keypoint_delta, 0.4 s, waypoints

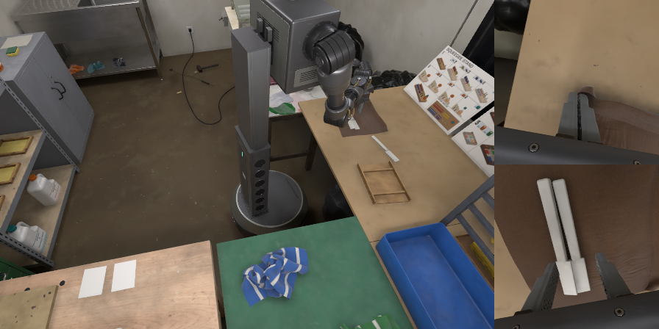R 557 969 1155, 8 99 -8, 99 -7 13, 50. L 677 1004 1318, 34 94 7, 18 0 -98, 1. Base. Camera 1864, -3 77 63, 100 4 0

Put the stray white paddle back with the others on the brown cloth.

R554489401494498502483504517 L500500500500500504501500495 B500500500
